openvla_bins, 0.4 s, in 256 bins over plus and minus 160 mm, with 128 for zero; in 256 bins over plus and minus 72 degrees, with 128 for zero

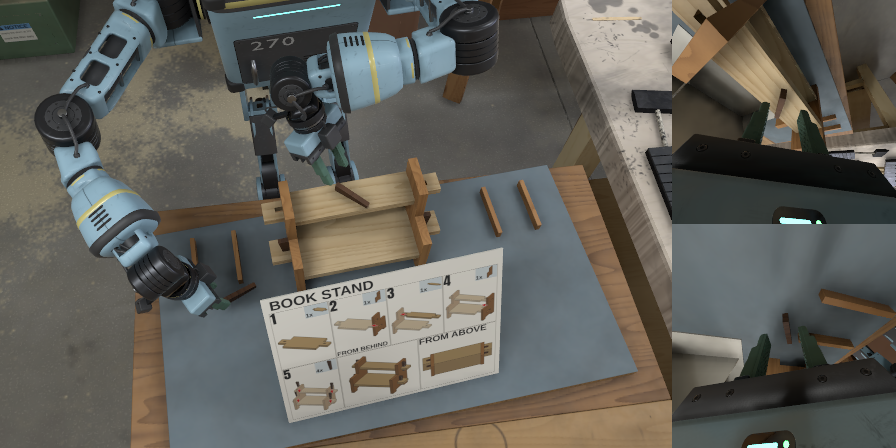R -238 143 1216, 32 29 90, -62 -66 43, 40. L -3 -104 1164, 35 63 69, 56 -73 38, 40. Base. Camera 1227, 0 -47 -88

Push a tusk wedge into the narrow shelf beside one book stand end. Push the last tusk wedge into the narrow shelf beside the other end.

129 129 131 135 132 133 93 128 128 128 128 128 128 93 128 128 128
